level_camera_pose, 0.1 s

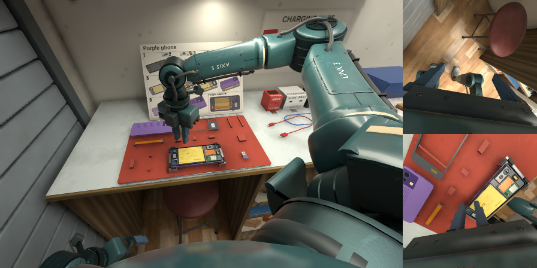R -64 357 383, 1 100 -1, 87 -1 -48, 21. L -219 601 121, 24 92 31, 72 -38 58, 110. Base. Head -37 42. Camera 1290, 0 67 75, 100 0 0
R484589346501600499587499452021 L445650280524592531572462558110 B500500500 E500500

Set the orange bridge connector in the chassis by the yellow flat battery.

R475589348501600499571499429021
